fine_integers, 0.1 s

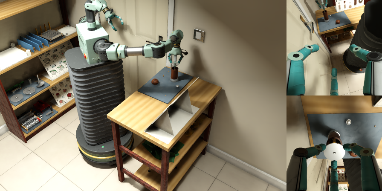R 580 -261 994, 0 0 -100, -100 1 0, 52, tips 0 -34 146, 30 18 146, -29 17 146. L 301 276 1131, 26 -72 -64, -79 -54 29, 90, tips 0 53 147, 46 -26 147, -46 -26 147. Base. Camera -384 -1853 2183, 31 71 -63, 91 -41 -2
58037,-26112,99442,22091,-22243,2,5218,0,-3369,14592,2991,1803,14577,-2913,1687,14625,30148,27583,113069,21888,-9796,7813,8982,0,5317,14687,4586,-2636,14688,-4574,-2611,14691,0,0,0

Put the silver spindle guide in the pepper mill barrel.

58027,-26085,98378,22093,-22249,-6,3767,0,-2443,14343,1640,1122,14172,-1507,1048,14199,30162,27587,113065,21896,-9806,7815,8989,0,5315,14606,4616,-2666,14710,-4600,-2609,14715,15,6,-1
